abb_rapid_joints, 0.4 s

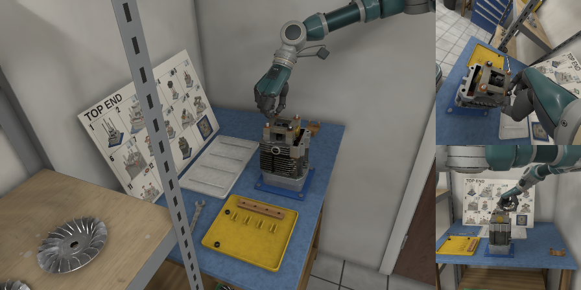R joints 91 64 -108 88 128 -51 -66, 536 -250 999, 1 4 -100, 31 95 4, 7, tips 17 31 106, 18 62 108, 7 43 74, -10 40 66, -21 39 59. Torso joints 787. Base. Camera 307 493 1443, 41 -72 -57, -90 -43 -10
MoveAbsJ [90.9,64.0,-107.7,88.1,128.3,-51.4,-66.3], vmax, fine, tool0;
g_MoveTo 6.6;
Set_thumb [17.3,31.1,106.1];
Set_index [17.9,62.4,107.6];
Set_middle [6.7,43.1,74.2];
Set_ring [-10.1,40.4,66.1];
Set_little [-21.3,39.3,59.4];
Set_torso [787.4];
Set_base [0.0,0.0,0.0];

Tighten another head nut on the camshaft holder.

MoveAbsJ [88.5,46.2,-105.3,64.0,133.6,-90.1,-113.0], vmax, fine, tool0;
Set_thumb [16.9,30.8,106.3];
Set_index [17.8,62.1,107.6];
Set_middle [6.6,43.4,73.9];
Set_ring [-10.2,40.4,66.1];
Set_little [-21.0,38.8,58.8];
Set_torso [784.0];
Set_base [0.0,-0.2,0.0];
